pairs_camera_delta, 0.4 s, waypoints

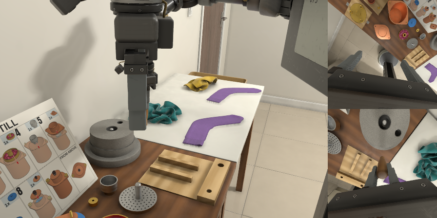R -70 -17 1073, -2 91 41, -37 -38 85, 26. L -36 -11 418, -2 91 41, -7 -41 91, 110. Base. Camera 626, 2 -91 -41

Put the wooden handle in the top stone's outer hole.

R: position x=-83 y=-21 z=+28 rotation rx=+0.1 ry=-0.2 rz=+0.4 grip=-26 | L: position x=+0 y=+0 z=+0 | base forward=+0 left=+0 turn_left=+0.0
